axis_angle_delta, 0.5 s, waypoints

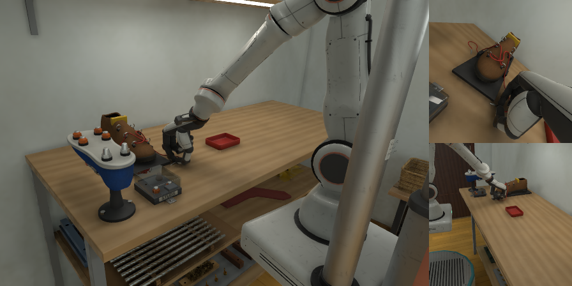R 552 160 -1, 0 0 -100, 98 19 0, 0, tips 24 55 155, 27 76 157, 9 62 105, -14 57 93, -31 55 85. Base. Camera -253 597 445, 75 -55 -37, -58 -82 4

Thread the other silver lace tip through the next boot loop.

position: 0.0 0.1 1.5; thumb: 0.0 0.4 -0.1; index: 0.0 -0.5 -0.2; middle: 0.0 0.0 -0.4; ring: 0.0 0.0 -0.4; little: 0.1 0.1 -0.4
base: 0.0 0.0 0.0
